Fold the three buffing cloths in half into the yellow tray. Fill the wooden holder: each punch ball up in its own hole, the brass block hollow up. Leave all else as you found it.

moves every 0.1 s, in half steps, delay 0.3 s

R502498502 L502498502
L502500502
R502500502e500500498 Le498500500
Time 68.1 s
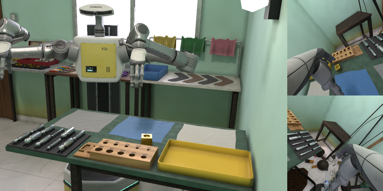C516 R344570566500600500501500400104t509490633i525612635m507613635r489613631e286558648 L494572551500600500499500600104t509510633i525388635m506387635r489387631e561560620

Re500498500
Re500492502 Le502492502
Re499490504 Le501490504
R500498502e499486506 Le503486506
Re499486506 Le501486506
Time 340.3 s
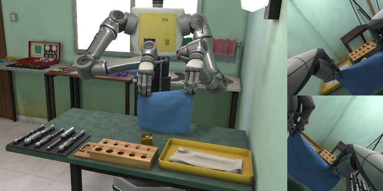C516 R508583546495596471485471406000t517541635i524554636m506555636r489552631e431565600 L552576534493596471523530593000t517459635i525446636m507447636r489449632e605589626

R525484483t502519493e523488483 L525484483496498501500t502481494
R522488487496500499500t502519493e520492489 L522486487496498501500t502481493
R518490490t502519493 L515490492t502481493
R511492493t502519494 L513494494t502481493
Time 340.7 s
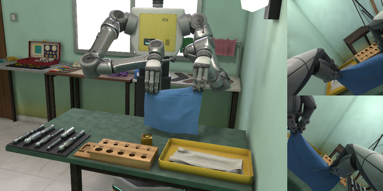C516 R515578540494594467486466407000t517541635i524553635m506555636r489552631e438562596 L559571529492594467522534592000t517459635i525446636m507447636r489449632e609587624

R506494497498500500500t502519494 L506494497498500500500t502481493
Rt502520494 Lt502481493
Rt502519493 Lt502481493
Rt502519493 Lt502481493
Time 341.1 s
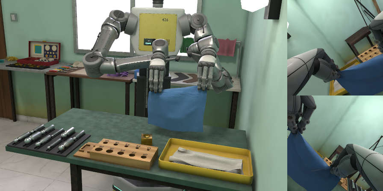C516 R519577538494594465485465408000t517540635i524553635m506555636r489552631e442561594 L563570526492594466521535591000t517459635i525446636m507447636r489449632e610586623

Rt502519493 Lt502481493
Rt502519493 L500498502t502481493
Rt502519493 Lt502481494
R497498504t502519493 L498498502t502481494
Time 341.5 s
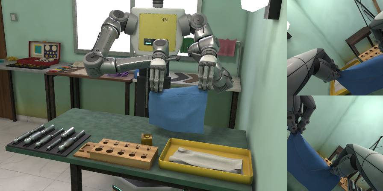C516 R520576537494593465485464408000t517541635i524554636m506555636r489552631e442561593 L563569526492593465521536591000t517459635i525446636m507447636r489449632e611586623

Rt502519493 Lt502481494
Rt502519493 Lt502481493
R498498502t502519493 Lt502481493
Rt502520493 Lt502481493
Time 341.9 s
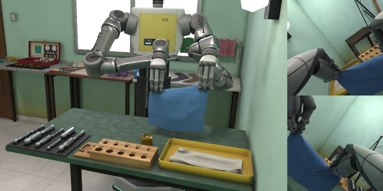C516 R520576537494593465485464408000t517540635i524553635m506555636r489552631e442561593 L563569526492593465521536591000t517459635i525446636m507447636r489449632e611586623

Rt502520493 Lt502481493
Rt502520493 Lt502481493
Rt502520493 Lt502481493
Rt502520493 Lt502481493
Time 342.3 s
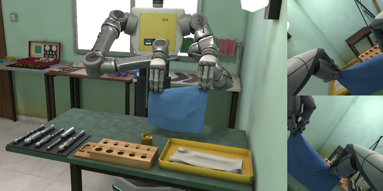C516 R519576538494593465485464408000t517540635i524553635m506555636r489552631e442561593 L563569526492593465521536591000t517459635i525446636m507447636r489449632e611586623

Rt502520493 Lt502481493
Rt502520493 Lt502481494
Rt502520493 Lt502481494
Rt502520493 Lt502481494
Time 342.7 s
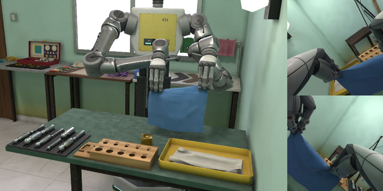C516 R519576538494593465485464408000t517540635i524553635m506555636r489552631e442561593 L563569526492593465521536591000t517459635i525446636m507447636r489449632e611586623

Rt502520493 Lt502481493
Rt502520493 Lt502481493
Rt502520493 Lt502481493
Rt502520493 Lt502481493
Rt502520493 Lt502481493
Rt502520493 Lt502481493
Rt502520493 Lt502481493
Rt502520493 Lt502481494
Rt502520493 Lt502481494
Rt502520493 Lt502481494
Rt502520493 Lt502481493
Rt502520493 Lt502481493
Rt502520493 Lt502481493
Rt502520493 Lt502481493
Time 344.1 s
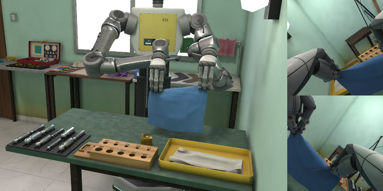C516 R519576538494593465485464408000t517540635i524553635m506555636r489552631e442561593 L563569526492593465521536591000t517459635i525446636m507447636r489449632e611586623

Rt502520493 Lt502481493
Rt502520493 Lt502481493
Rt502520493 Lt502481494
Rt502520493 Lt502481494
Rt502520493 Lt502481494
Rt502520493 Lt502481493
Rt502520493 Lt502482493
Rt502520493 Lt502482493
Rt502520493 Lt502481493
Rt502520493 Lt502481494
Rt502520493 Lt502481494
Rt502520493 Lt502481494
Rt502520493 Lt502481493
Rt502520493 Lt502481493
Rt502520493 Lt502481493
Rt502520493 Lt502481494
Rt502520493 Lt502481494
Rt502520493 Lt502481494
Rt502520493 Lt502481493
Rt502520493 Lt502482493
Rt502520493 Lt502482493
Rt502520493 Lt502481493
Rt502520493 Lt502481494
Rt502520493 Lt502481494
Rt502520493 Lt502481494
Rt502520493 Lt502481494
Rt502520493 Lt502481493
Rt502520493 Lt502482493
Rt502520493 Lt502482493
Rt502520493 Lt502481494
Rt502520493 Lt502481494
Rt502520493 Lt502481494
Rt502520493 Lt502481493
Rt502520493 Lt502481493
Rt502520493 Lt502481493
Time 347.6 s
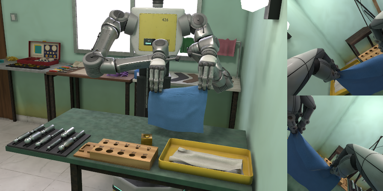C516 R519576538494593465485464408000t517540635i524553635m506555636r489552631e442561593 L563569526492593465521536591000t517459635i525446636m507447636r489449632e611586623

Rt502520493 Lt502482494
Rt502520493 Lt502481494
Rt502520493 Lt502481494
Rt502520493 Lt502481493
Rt502520493 Lt502482493
Rt502520493 Lt502482493
Rt502520493 Lt502481494
Rt502520493 Lt502481494
Rt502520493 Lt502481494
Rt502520493 Lt502481493
Rt502520493 Lt502482493
Rt502520493 Lt502482493e467512501
Rt502520493 Lt502481494e439524504
Rt502520493 L497498504t502481494e427526504
Rt502520493 Lt502481494e445516502
Rt502520493 Lt502481494
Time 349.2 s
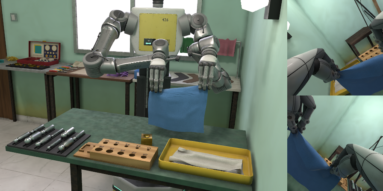C516 R520576538494593465485464408000t517540635i524553635m506555636r489552631e442561593 L563569526492593465521536591000t517459635i525446636m507447636r489449632e609587624

Rt502520493 Lt502481493
Rt502520493 Lt502482493
Rt502520493 Lt502482493
Rt502520493 Lt502481494
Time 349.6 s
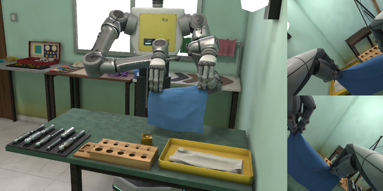C516 R519576538494593465485464408000t517540635i524553635m506555636r489552631e442561593 L563569526492593465521536591000t517459635i525446636m507446636r489449632e598590625

Rt502520493 Lt502481494
Rt502520493 Lt502481494
Rt502520493 L500498502t502481494
Rt502520493 Lt502482493
R504498501t502520493 L504498501t502482493
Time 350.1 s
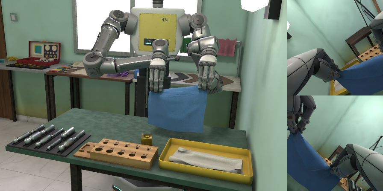C516 R519576538494593465485464408000t517540635i524553635m506555636r489552631e442561593 L563569526492593465521536591000t517459635i525446636m507447636r489449632e598590625

R508496497t502520493 L510496497t502482493
R517496492498500500500t502520493 L517494492498500502500t502481494
R526494489496500499500t502520493 L524494487496498501500t502481494
R532494484496500501500t502520493 L531492482t502481494
R535492479496500501500t502520493 L535492479496498501500t502481494
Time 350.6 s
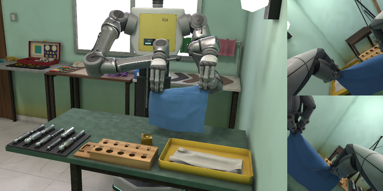C516 R520576537494593465485464408000t517540635i524553635m506555636r489552631e443561593 L564569525492593465521536591000t517459635i525446636m507447636r489449632e599590625

R540492473494500501500t502520493 L540490475494498501500t502481494
R542492472t502520493e538484485 L542492472494500501500t502482493
R543494470494498499500t502520493e538482485 L543492468494500501500t502482493
R541494467492498501500t502520493e538482487 L541494465494498501500t502482493
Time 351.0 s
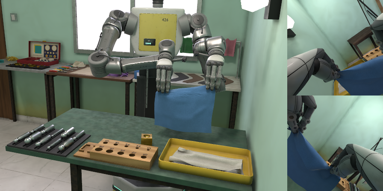C516 R527575532494592462485462409000t517540635i524553635m506555636r489552631e449560591 L571568521491592462519539590000t517459635i525446636m507447636r489449632e602589624

R539496467492500501500t502520493e540486489 L539494465494498501500t502481494
R539496465492500499500t502520493e542486490 L537496465492500501500t502481494
R537498465494500499500t502520493 L535498465t502481494
R533498464494500499500t502520493 L535498465494500501500t502481494
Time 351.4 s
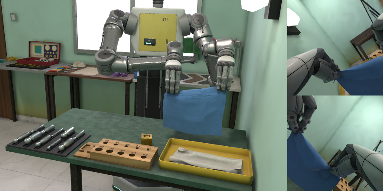C516 R536574525493590458486457411000t517540635i524553635m506555636r489552631e457556588 L580567513491591459518542589000t517459635i525446636m507447636r489449632e606587622

R529498468494498499500t502520493 L529496466494500501500t502481494
R525498469494498499500t502520493 L525498467494498501500t502481493
R518498470t502520493 L519496468t502482493
R514500470496500499500t502520493 L516498470496500499500t502482493
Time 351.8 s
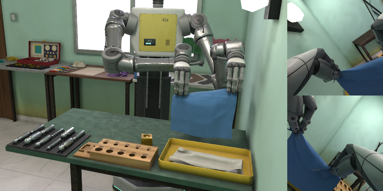C516 R544574517492589455486454412000t517540635i524553635m506555636r489552631e466554587 L588567505490589455519546587000t517459635i525446636m507446636r489449632e610584620

R510502473496500499500t502520493 L512500475496500499500t502481494
R507502479496500499500t502520493 L507502479496500499500t502481494
R503504482496500499500t502520493e510490497 L502504484t502481494
R500504486t502520493 L500506486498500500500t502481494
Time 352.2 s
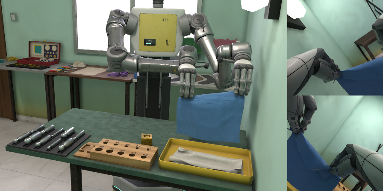C516 R548575511492588453487452413000t517540635i524553635m506555636r489552631e471552586 L592567498490588453518548586000t517459635i525446636m507447636r489449632e611581617

R497504490t502520493 L499504490t502481494
R499502494t502520493 L499502494498500502500t502482493
Rt502520493 Lt502482493
R500498500t502520493 L498498502t502482493
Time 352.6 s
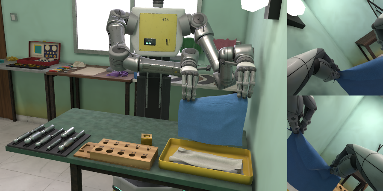C516 R549576507492587451486450414000t517540635i524553635m506555636r489552631e474550585 L593568495490587452518549585000t517459635i525446636m507446636r489449632e611579616

Rt502520493 Lt502481494
Rt502520493 Lt502481494
R497498504t502520493 Lt502481494
Rt502520493 Lt502481494
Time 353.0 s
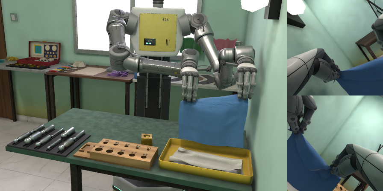C516 R550576505492587451487450414000t517540635i524553635m506555636r489552631e474550585 L593568493489587451518550585000t517459635i525446636m507447636r489449632e611579615

Rt502520493 Lt502481494
R495498503t502520493 L495496503t502481494
Rt502520493 Lt502481493
Rt502520493 Lt502482493
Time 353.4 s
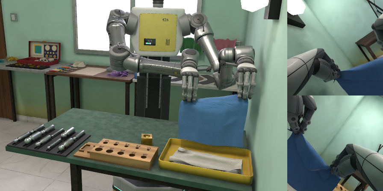C516 R550577506492587451487450414000t517540635i524553635m506555636r489552631e474550585 L593568493489587451518550585000t517459636i525446636m507446636r489449632e611579615

Rt502520493 Lt502482493
Rt502520493 Lt502481494
Rt502520493 Lt502481494
Rt502520493 Lt502481494
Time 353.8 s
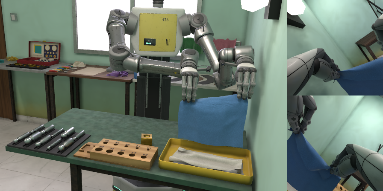C516 R549577506493587451487450414000t517540635i524553635m506555636r489552631e474550586 L593568494489587451518550585000t517459635i525446636m507447636r489449632e611579615

Rt502520493 Lt502481494
Rt502520493 Lt502481494
Rt502520493 Lt502481494
Rt502520493 Lt502482493
Rt502520493 Lt502481493
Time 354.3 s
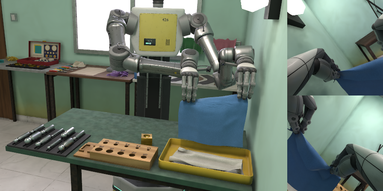C516 R549577506492587451487450414000t517540635i524553635m506555636r489552631e474550586 L593568494489587451518550585000t517459636i525446636m507446636r489449632e611579615

Rt502520493 Lt502481493
Rt502520493 Lt502481494
Rt502520493 Lt502481494
Rt502520493 Lt502481494
Rt502520493 Lt502481494
Rt502520493 Lt502481493
Rt502520493 Lt502481493
Rt502520493 Lt502481493
Rt502520493 Lt502481494
Rt502520493 Lt502481494
Rt502520493 Lt502481494
Rt502520493 Lt502481493
Rt502520493 Lt502481493
Rt502520493 Lt502481493
Rt502520493 L498500502t502481494
R498504502t502520493 L498504502t502481494
R498512502t502520493 L499512504t502481494
R497522504t502520493 L499522504t502481493
R498530502t502520493 L498530502t502481493
R496536497t502520493 L496536497t502481493
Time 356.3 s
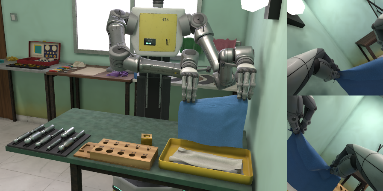C516 R549577506492587451487450414000t517540635i524553635m506555636r489552631e474550586 L593569493489587451518550585000t517459636i525446636m507446637r489449632e610580616

R493538491t502520493 L493538491t502481493
R490536482t502520493 L491536481t502481494
R489534474t502520493 L490532472t502481494
R488530470t502520493e510498499 L488528468t502481494
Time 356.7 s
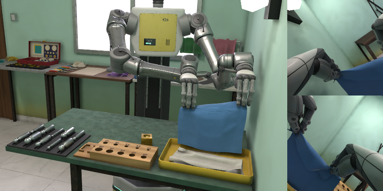C516 R549583505492587451487450414000t517540635i524553635m506555636r489552631e475553587 L593575493489587451518550585000t517459636i525446636m507446636r489449632e610582617

R486528468t502520493e510496499 L486526468t502481493
R486524468t502520493e514496500 L486526468t502481493
R488524468t502520493 L486524468t502481493
R488526470498500500500t502520493 L488528468t502481494
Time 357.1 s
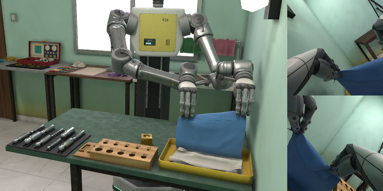C516 R547591499492587451487451414000t517540635i524553635m506555636r489552631e476555588 L591583487489587451518550585000t517459636i525445636m507446637r489449632e607581615

R488526470t502520493 L488528468t502481494
R487526474t502520493 L488526472t502481494
R489524476t502520493 L489522476t502481493
R491520481t502520493 L491518481t502481493
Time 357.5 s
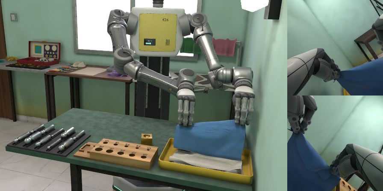C516 R546597493492587451487450414000t517540635i524553635m506555636r489552631e479554588 L589589480489587452518550585000t517459636i525446636m507446636r489449632e603578611

R494514487t502520493 L492514485t502481493
R495508491t502520493 L493510489t502481493
R493504495t502520493 L497506495t502481494
Rt502520493 L498502500t502481494
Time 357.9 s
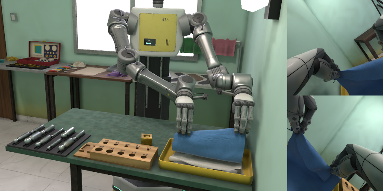C516 R544603487492587451487450414000t517540635i524553635m506555636r489552631e483555590 L587594474489587451518550585000t517459636i525446636m507446636r489449632e600575607

R497498504t502520493 Lt502481494
Rt502520493 Lt502481493
Rt502520493 Lt502481493
Rt502520493 Lt502481493
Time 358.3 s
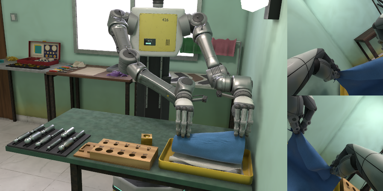C516 R543604485492587451487450414000t517540635i524553635m506555636r489552631e485555590 L586596473489587451518550585000t517459636i525445636m507446637r489449632e599574606

Rt502520493 Lt502481494
Rt502520493 Lt502481494
Rt502520493 Lt502481494
Rt502520493 Lt502481493
Rt502520493 Lt502481493
Rt502520493 Lt502481493
Rt502520493 Lt502481494
Rt502520493 Lt502481494
Rt502520493 Lt502481494
Rt502520493 Lt502481493
Rt502520493 Lt502481493
Rt502520493 Lt502481493
Rt502520493 Lt502481493
Rt502520493 Lt502481494
Rt502520493 Lt502481494
Rt502520493 Lt502481494
Rt502520493 Lt502481493
Rt502520493 Lt502481493
Rt502520493 Lt502481493
Rt502520493 Lt502481494
Rt502520493 Lt502481494
Rt502520493 Lt502481494
Rt502520493 Lt502481493
Rt502520493 Lt502481493
Rt502520493 Lt502481493
Rt502520493 Lt502481494
Rt502520493 Lt502481494
Rt502520493 Lt502481494
Rt502520493 Lt502481493
Rt502520493 Lt502481493
Rt502520493 Lt502481493
Rt502520493 Lt502481494
Rt502520493 Lt502481494
Rt502520493 Lt502481494
Rt502520493 Lt502481493
Rt502520493 Lt502481493
Rt502520493 Lt502481493
Rt502520493 Lt502481493
Rt502520493 Lt502481494
Rt502520493 Lt502481494
Rt502520493 Lt502481494
Rt502520493 Lt502481493
Rt502520493 Lt502481493
Rt502520493 Lt502481493
Rt502520493 Lt502481494
Rt502520493 Lt502481494
Rt502520493 Lt502481494
Rt502520493 Lt502481493
Rt502520493 Lt502481493
Rt502520493 Lt502481493
Rt502520493 Lt502481494
Rt502520493 Lt502481494
Rt502520493 Lt502481494
R499496508t502520493 L497498508500500498500t502481493
R500496516502500498500t502520493 L500498514502500498500t502481493
R502494529506500499500t502520493 L502500527504500499500t502481493
R503494539508500499500t502520493 L505502537508500499500t502481494
R506498545510500499500t502520493e482504497 L504506543510500497500t502481494
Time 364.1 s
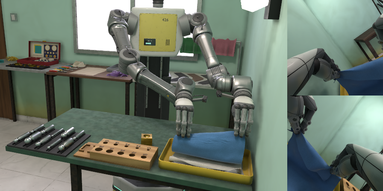C516 R543604486492587451487450414000t517540635i524553635m506555636r489552631e485555590 L587596473489587451518550585000t517459636i525445636m507446636r489449632e599574606

R507502547510500497500t502520493 L504506543510500497500t502481494
R506504543512500498500t502520493 L504510541512500498500t502481493
R504508541514500498500t502519493 L505512539512500498500t502481493
R503510535514500500500t502519493 L504512531512500498500t502481493
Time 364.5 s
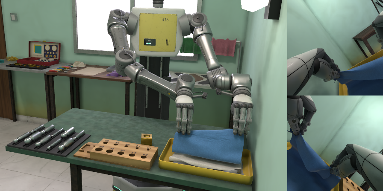C516 R545604493493589455486454412000t517540635i524553635m506555636r489552631e480557590 L588597479490589456518545587000t517459636i525445636m507446636r489449632e601578610

R501512524510500499500t502520494 L501512522512500498500t502481494
R500508514508500499500t502520494 L500506514t502481494
Rt502520493 L499502506504500499500t502481494
Rt502519493 L497498504t502481493
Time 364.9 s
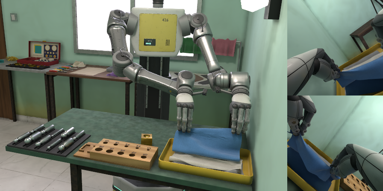C516 R546605500494592462486462409000t517540635i524553635m506555636r489552631e477559590 L589600486492592462519539590000t517459636i525445636m507446636r489449632e603581614

Rt502519493 Lt502482493
Rt502519493 Lt502482493
Rt502519493 Lt502481494
R498498502t502519493 Lt502481494i498511496
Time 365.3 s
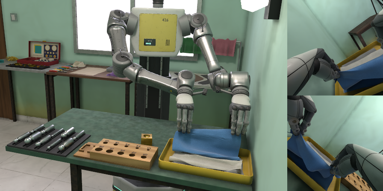C516 R546607503495594467485466407000t517541635i524554636m506555636r489552631e477559591 L589602489493594467519534592000t517458636i525445636m507446636r489449632e603581614

R498498500t502519493 Lt502481494
Rt502519493 Lt502481493
Rt502519493 Lt502481493
Rt502519493 Lt502481493
Rt502519494 Lt502481493
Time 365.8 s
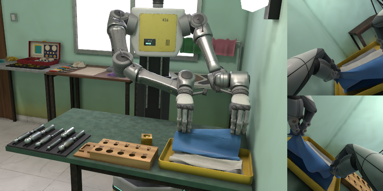C516 R546607502495594467485466407000t517541635i524554636m506555636r489552631e477559591 L589602489493594467519534592000t517459636i526447636m507446636r489449632e603581614

Rt502519494 Lt502481493
Rt502519493 Lt502481493
Rt502519493 Lt502480493
Rt502519493 Lt502480493
Rt502519493 Lt502480493
Rt502519493 Lt502480493
Rt502519493 Lt502480493
Rt502519494 Lt502480493
Rt502519494 Lt502480493
Rt502519493 Lt502480493
Rt502519493 Lt502480493
Rt502519493 Lt502480493
Rt502519493 Lt502480493
Rt502519493 Lt502480493
Rt502519493 Lt502480493
Rt502519494 Lt502480493
Rt502519494 Lt502480493
Rt502519494 Lt502480493
Rt502519493 Lt502480493
Rt502519493 Lt502480493
Rt502519493 Lt502480493
Rt502519493 Lt502480493
Rt502519493 Lt502480493
Rt502519493 Lt502480493
Rt502519493 Lt502480493
Rt502519494 Lt502480493
Rt502519494 Lt502480493
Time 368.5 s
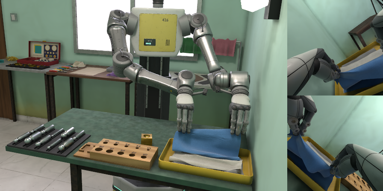C516 R546607502495594466485466407000t517541635i524554636m506555636r489552631e477559591 L589602489493594467519534592000t517459635i526447635m507447636r489449632e603581614

Rt502519493 Lt502480493
Rt502519493 Lt502480493
Rt502519493 Lt502480493
Rt502519493 Lt502480493
Rt502519493 Lt502480493
Rt502519493 Lt502480493
Rt502519494 Lt502480493
Rt502519494 Lt502480493
Rt502519494 Lt502480493
Rt502519493 Lt502480493
Rt502519493 Lt502480493
Rt502519493 Lt502480493
Rt502519493 Lt502480493
Rt502519493 Lt502480493
Rt502519493 Lt502480493
Rt502519493 Lt502480493
Rt502519494 Lt502480493
Rt502519494 Lt502480493
Rt502519494 Lt502480493
Rt502519493 Lt502480493
Rt502519493 Lt502480493
Rt502519493 Lt502480493
Rt502519493 Lt502480493
Rt502519493 Lt502480493
Rt502519493 Lt502480493
Rt502519493 Lt502480493
Rt502519494 Lt502480493
Rt502519494 Lt502480493
Rt502519493 Lt502480493
Rt502519493 Lt502480493
Rt502519493 Lt502480493
Rt502519493 Lt502480493
Rt502519493 Lt502480493
Rt502519493 Lt502480493
Rt502519494 Lt502480493
Rt502519494 Lt502480493
Rt502519494 Lt502480493
Rt502519493 Lt502480493
Rt502519493 Lt502480493
Rt502519493 Lt502480493
Rt502519493 Lt502480493
Rt502519493 Lt502480493
Rt502519493 Lt502480493
Rt502519493 Lt502480493
Rt502519494 Lt502480493
Rt502519494 Lt502480493
Rt502519494 Lt502480493
Rt502519493 Lt502480493
Rt502519493 Lt502480493
Rt502519493 Lt502480493
Rt502519493 Lt502480493
Rt502519493 Lt502480493
Rt502519493 Lt502480493
Rt502519493 Lt502480493
Rt502519494 Lt502480493
Rt502519494 Lt502480493
Rt502519494 Lt502480493
Rt502519493 Lt502480493
Rt502519493 Lt502480493
Rt502519493 Lt502480493
Rt502519493 Lt502480493
Rt502519493 Lt502480493
Rt502519493 Lt502480493
Rt502519493 Lt502480493
Rt502519494 Lt502480493
Rt502519494 Lt502480493
Rt502519493 Lt502480493
Rt502519493 Lt502480493
Rt502519493 Lt502480493
Rt502519493 Lt502480493
Rt502519493 Lt502480493
Rt502519493 Lt502480493
Rt502519494 Lt502480493
Rt502519494 Lt502480493
Rt502519494 Lt502480493
Rt502519493 Lt502480493
Rt502519493 Lt502480493
Rt502519493 Lt502480493
Rt502519493 Lt502480493
Rt502519493 Lt502480493
Rt502519493 Lt502480493
Rt502519493 Lt502480493
Rt502519494 Lt502480493
Rt502519494 Lt502480493
Rt502519494 Lt502480493
Rt502519493 Lt502480493
Rt502519493 Lt502480493
Rt502519493 Lt502480493
Rt502519493 Lt502480493
Rt502519493 Lt502480493
Rt502519493 Lt502480493
Rt502519493 Lt502480493
R497500504t502519494 L496498497498500500500t502480493
R497506504t502519494 L495500495496500499500t502480493
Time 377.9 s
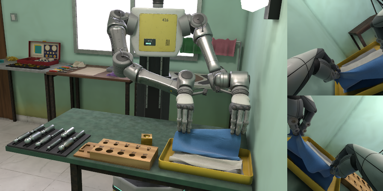C516 R546607502495594466485466407000t517540635i524553635m506555636r489552631e477559591 L589602489493594467519534592000t517459635i526447635m507447636r489449632e603581614

R496514501t502519494 L491500489494500501500t502480493
R496520501t502519493 L488502484492500501500t502480493
R496522499t502519493 L485500478490500503500t502480493
R496522499498500500500t502519493 L483500475490500503500t502480493
R495518493t502519493 L484496471492500503500t502480493
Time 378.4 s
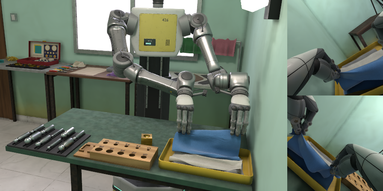C516 R546609502494594466486466407000t517541635i524554636m506555636r489552631e478560591 L588602487493593465519536591000t517459635i526447635m507447636r489449632e603581613

R496516487496500499500t502519493 L486492470492500501500t502480493
R497512479496500499500t502519493 L486490470492500501500t502480493
R497512477496500499500t502519493 L486492472492500501500t502480493
R497510477496500501500t502519494 L486494472492500501500t502480493
